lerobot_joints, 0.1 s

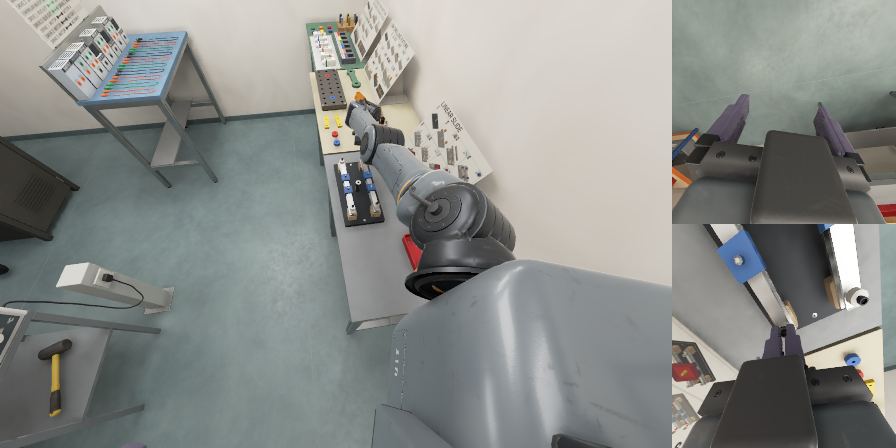R joints 39 54 62 14 50 -69 144, 220 -851 943, -1 0 -100, 100 7 -1, 9. L joints 29 -2 14 75 -32 -106 20, 579 275 968, 0 0 -100, 0 -100 0, 94. Torso joints 557. Base. Head -77 60. Camera 175 -65 1673, 11 -49 -87, -98 -22 0
{"right_j1.pos": 38.8, "right_j2.pos": 54.4, "right_j3.pos": 62.4, "right_j4.pos": 14.4, "right_j5.pos": 49.7, "right_j6.pos": -69.4, "right_j7.pos": 144.4, "right_grip.pos": 10, "left_j1.pos": 29.3, "left_j2.pos": -2.0, "left_j3.pos": 13.5, "left_j4.pos": 75.5, "left_j5.pos": -31.6, "left_j6.pos": -106.0, "left_j7.pos": 19.7, "left_grip.pos": 100, "t1.pos": 556.8, "forward.pos": 0.0, "left.pos": 0.0, "turn_left.pos": 0.0, "pan.pos": -77.4, "tilt.pos": 60.2}

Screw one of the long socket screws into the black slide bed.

{"right_j1.pos": 39.2, "right_j2.pos": 54.7, "right_j3.pos": 62.4, "right_j4.pos": 13.8, "right_j5.pos": 49.7, "right_j6.pos": -69.0, "right_j7.pos": 148.6, "right_grip.pos": 0, "left_j1.pos": 29.3, "left_j2.pos": -2.0, "left_j3.pos": 13.5, "left_j4.pos": 75.5, "left_j5.pos": -31.6, "left_j6.pos": -106.0, "left_j7.pos": 19.7, "left_grip.pos": 100, "t1.pos": 556.7, "forward.pos": 0.0, "left.pos": 0.0, "turn_left.pos": 0.0, "pan.pos": -77.3, "tilt.pos": 60.2}
